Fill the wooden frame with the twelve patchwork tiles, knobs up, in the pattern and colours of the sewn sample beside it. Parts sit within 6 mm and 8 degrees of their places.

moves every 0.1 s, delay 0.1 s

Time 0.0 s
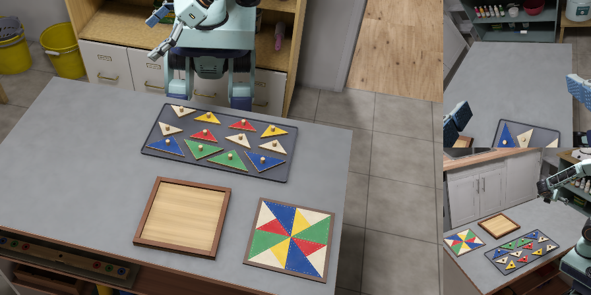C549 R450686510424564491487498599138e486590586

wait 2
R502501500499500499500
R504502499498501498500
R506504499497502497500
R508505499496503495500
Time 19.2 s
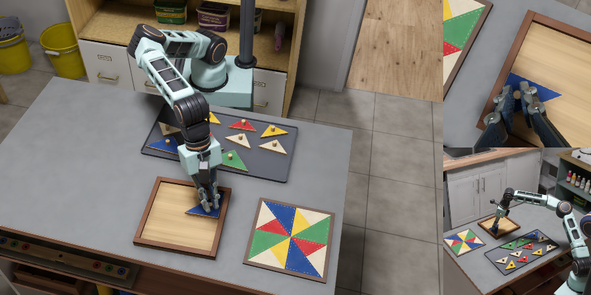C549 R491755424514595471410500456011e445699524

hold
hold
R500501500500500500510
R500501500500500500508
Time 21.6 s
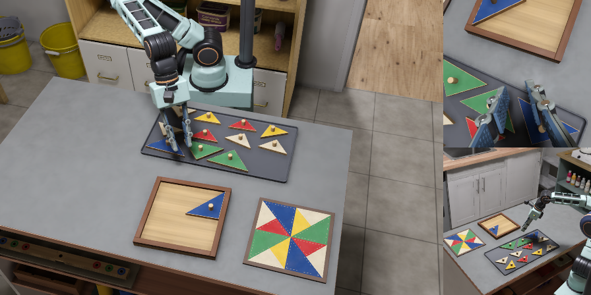C549 R468745474516592463408500462030e420687579

R479505545500502499500
R479508543500502499500
R482510536499501499500
R488510525
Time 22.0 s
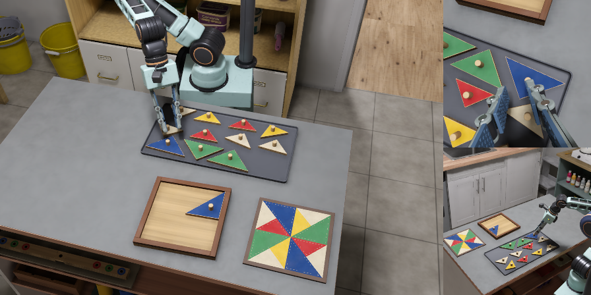C549 R459747494515590460406500465030e415694602

R493509514
R497507506
R499505501
hold
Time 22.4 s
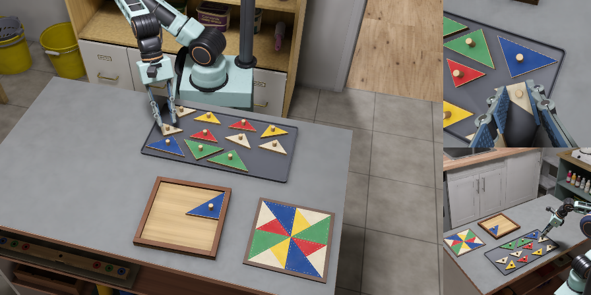C549 R456751502516590459406500465030e413700611

hold
hold
R500506500
R500511500
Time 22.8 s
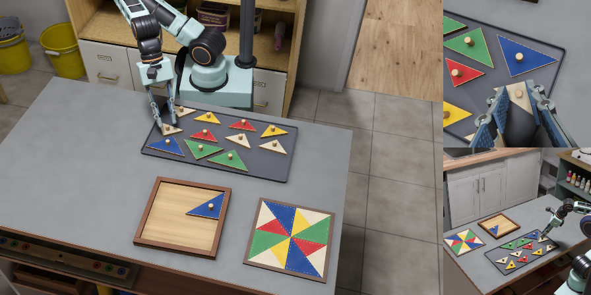C549 R456752501516590460406500465030e413700611

R500512500
R500511500500501500470
R500507500
R500503500
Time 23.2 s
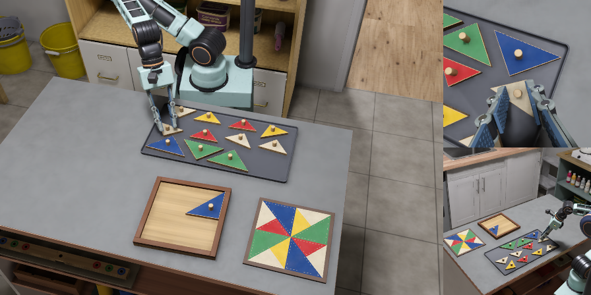C549 R456757501516590460406501465029e413701611

hold
hold
hold
hold
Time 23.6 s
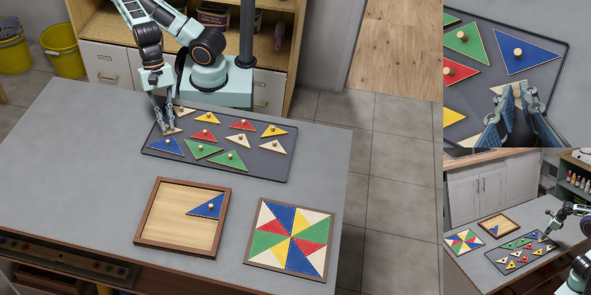C549 R456757501515590460406500466012e413701611

R500497500
R500493500
R500487500
R501483499
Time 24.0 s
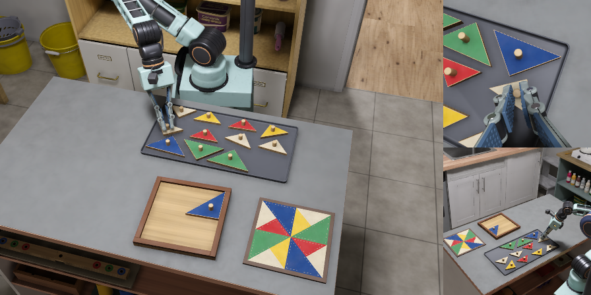C549 R456756501515590460406500466011e413701611

R504481493500499499500
R508481485500498500500
R514484473500497500500
R518488464500496500500
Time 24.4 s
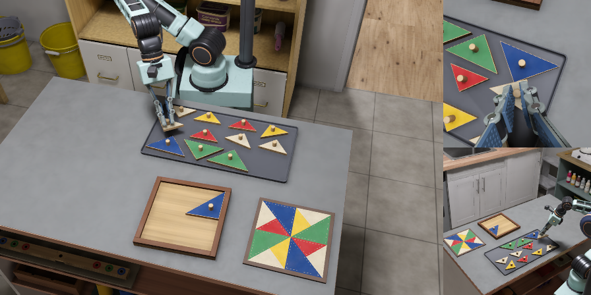C549 R457748498516590460407501464011e413698607

R520494459499496500500
R522498456499496500500
R523499455499495500500
R522500455499495500500
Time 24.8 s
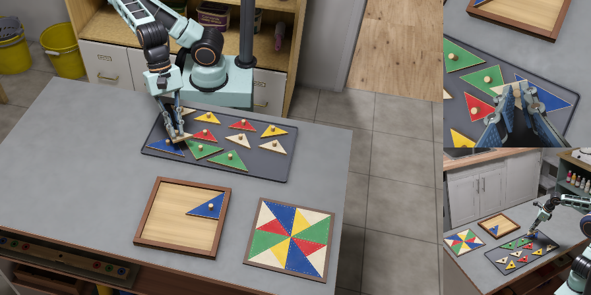C549 R466745481519590462409501458011e416691586

R522500455498496500500
R522500455498496500500
R523502455499495500500
R522504456499495500500
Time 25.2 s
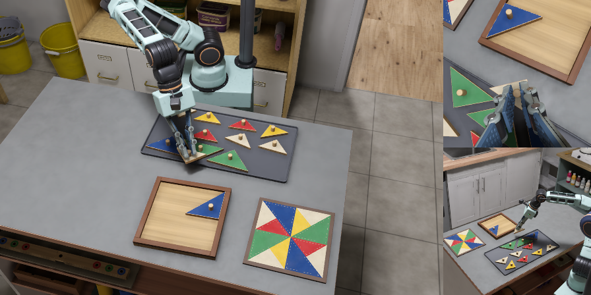C549 R476744461521590463412501452011e421690564

R521507457499496500500
R519510461499496499500
R514512471
R508512481499498500500
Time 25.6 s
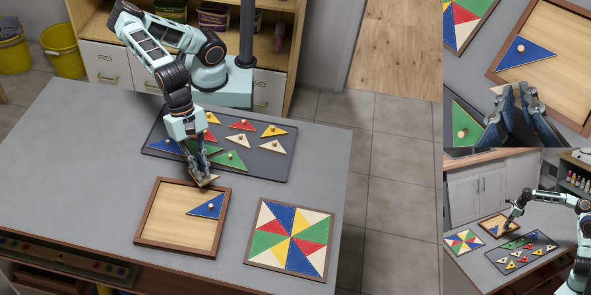C549 R487748441525590465417502445011e429695542

R504510491
R501507496499500500500
hold
hold
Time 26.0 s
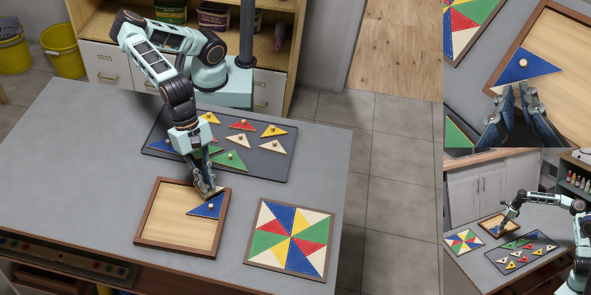C549 R488751437525590465417501444011e430696539

R500501501
hold
hold
R499501500
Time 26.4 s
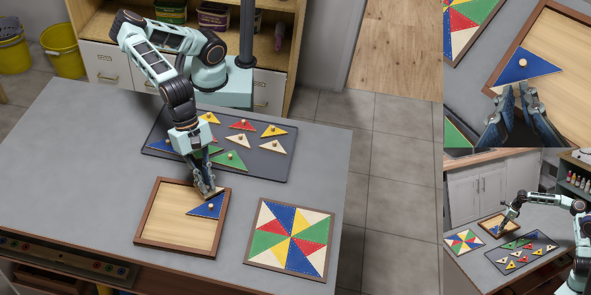C549 R488752438525590464417501444011e429696539

R499502499
R499505499
R500507500
R502506501
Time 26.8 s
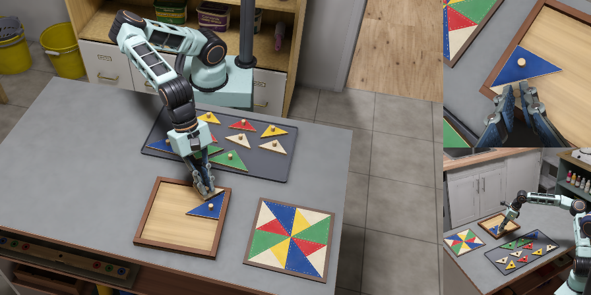C549 R488753437525590464417501444011e429697539

R503505501
hold
R500502500
R500501500
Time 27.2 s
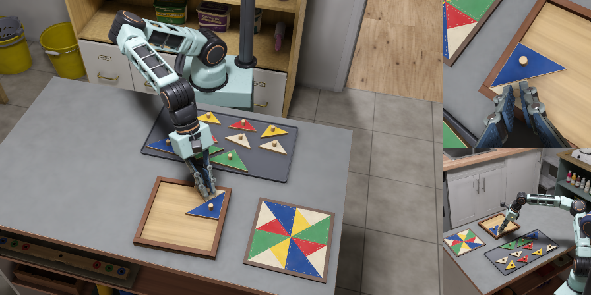C549 R489755438525590464417501444011e429697539

hold
hold
R500501500500501500510
R500501500500501500508
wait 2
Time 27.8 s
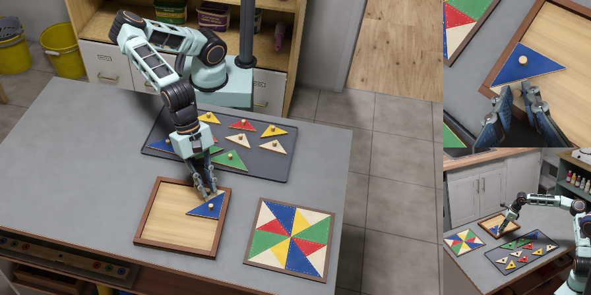C549 R489755438525590464417501445022e429697539

R500498500
R500496500
R500492500500500500510
R500487500
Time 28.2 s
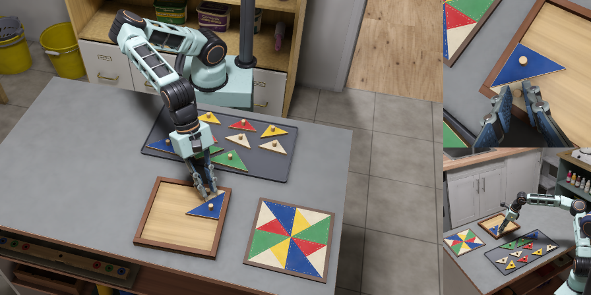C549 R489754438525590464417501445020e429696539

R502485504500498500500
R505485512500496500500
R508486522500494500500
R513488533500490500500
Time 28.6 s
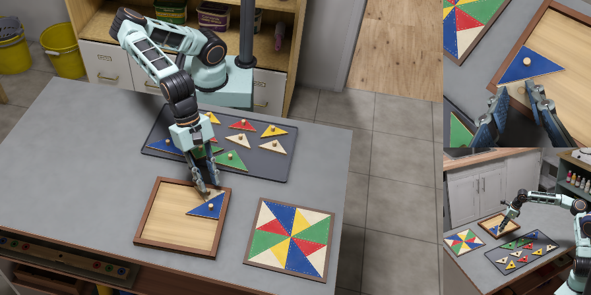C549 R490748441526590465419501441030e429694543

R516492541500487500500
R518496545500486500500
R519499547501485499500
R519501548501485499500
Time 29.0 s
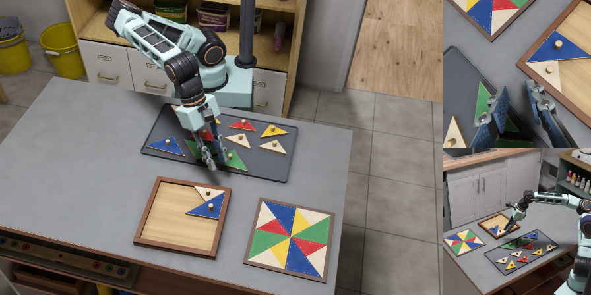C549 R496745457531590469429500429030e425693550

R518501548501485500500
R519500549501485500500
R519501548501485499500
R519503547501485499500
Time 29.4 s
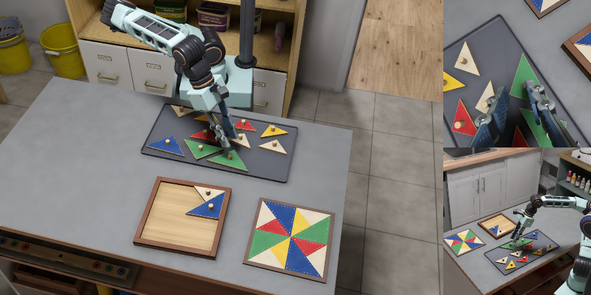C549 R504745478537590477447500415030e419695558

R518505546501485499500
R518508544501486500500
R515510536501489500500
R510511525501492499500
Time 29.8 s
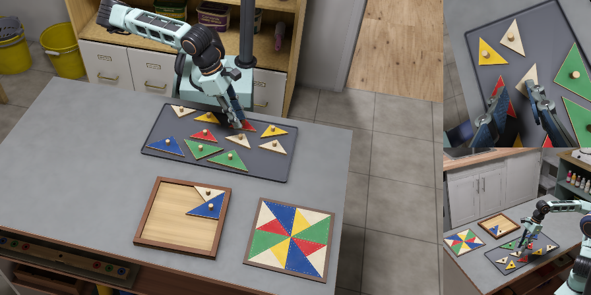C549 R512747499542590485466500406030e414699562

R506509515501495499500
R503507507
R501505502501499500500
hold
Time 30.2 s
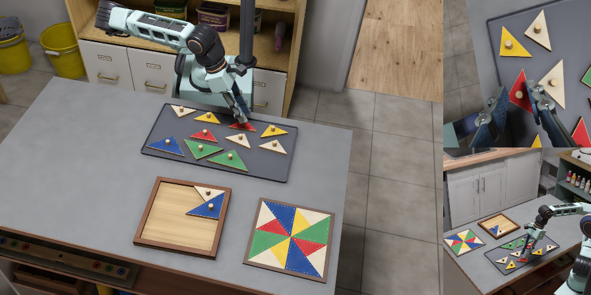C549 R515751506543590488474500403030e413701562

hold
hold
R499506500
R499513500500500501500
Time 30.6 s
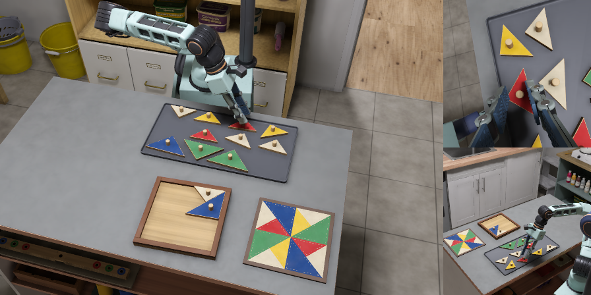C549 R515751506543590489474501403030e413702562

R499514500
R500511500500500500470
R499507500
hold
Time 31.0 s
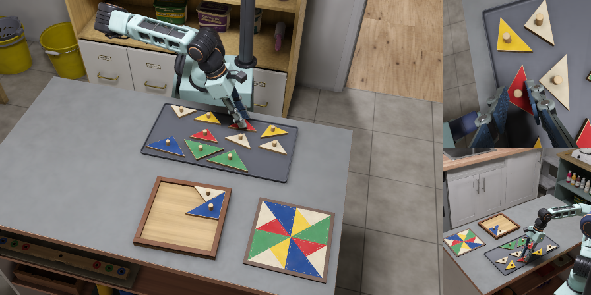C549 R515757506543590490474501403027e412703561

R500501500
hold
hold
hold
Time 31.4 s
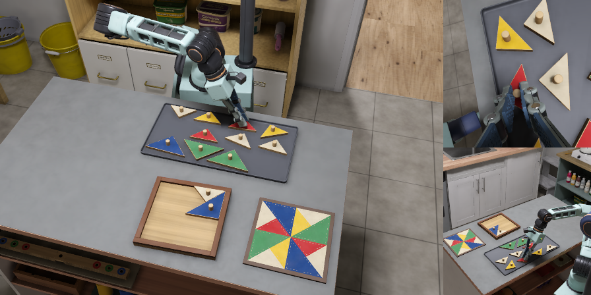C549 R514757506543590489474501403011e412703562

hold
R500497500
R500492500
R500487500
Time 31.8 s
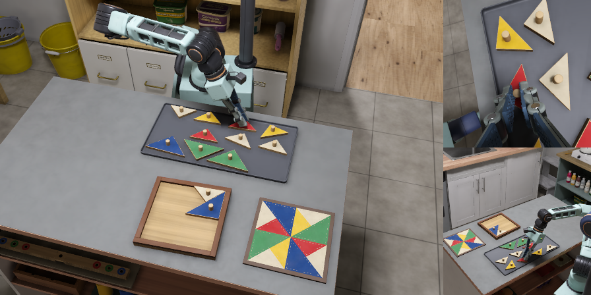C549 R514757506543590489474501403011e412703562

R500484499
R498481495500503500500
R495481490500506500500
R491484482500511500500
